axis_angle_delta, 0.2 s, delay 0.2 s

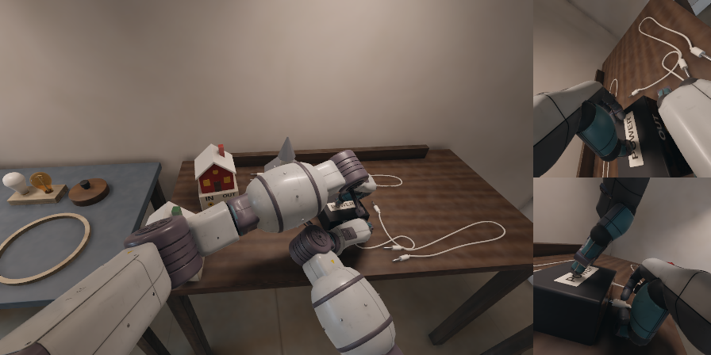R 620 -326 23, 40 -37 -84, 3 -91 41, 8, tips 23 37 133, 28 74 136, 9 56 79. L 719 -321 98, 38 15 -91, -37 93 -1, 46, tips 21 -25 153, 30 -90 154, 6 -92 155. Base. Camera 135 -6 701, 76 -6 -64, -8 -100 0

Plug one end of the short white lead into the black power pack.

right position: -0.5 -0.1 -0.1; gripper: 1.1; thumb: 0.1 0.0 0.0; index: -0.2 0.6 -0.1; middle: 0.0 -0.1 1.3
left position: 0.0 0.0 -0.2; rotation: 0.89 0.45 -0.02 0.3; gripper: 4.8; thumb: 0.0 0.1 0.0; index: 0.1 -0.3 0.0; middle: 0.0 0.0 -0.1
